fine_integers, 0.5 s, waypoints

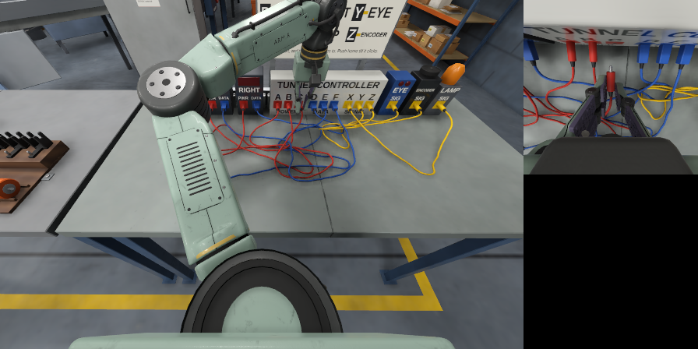R 785 -129 91, 13 0 -99, 2 -100 0, 13. Base. Head 0 52. Camera 232 0 428, 62 0 -78, 0 -100 0
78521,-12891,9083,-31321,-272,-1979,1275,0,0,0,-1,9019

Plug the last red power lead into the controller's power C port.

80209,-13438,6143,-31328,30,-2157,0,10,-1,-1,8,9012
